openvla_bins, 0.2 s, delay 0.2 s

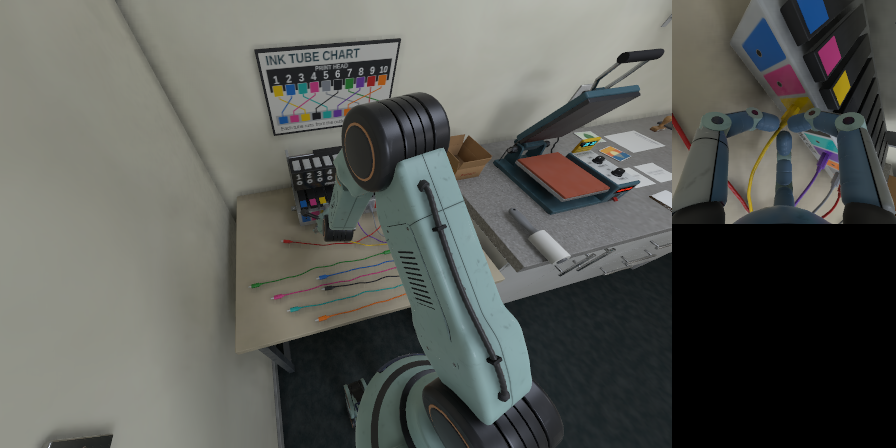R -34 -16 859, -15 -11 98, 78 -63 5, 11, tips 0 -14 133, 11 7 132, -12 7 132. Base. Head -14 52. Camera 1556, 0 -62 -78

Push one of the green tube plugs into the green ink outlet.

129 127 121 128 128 128 29 128 127 128 130 128 128 126 129 128 128 128 128 128 128
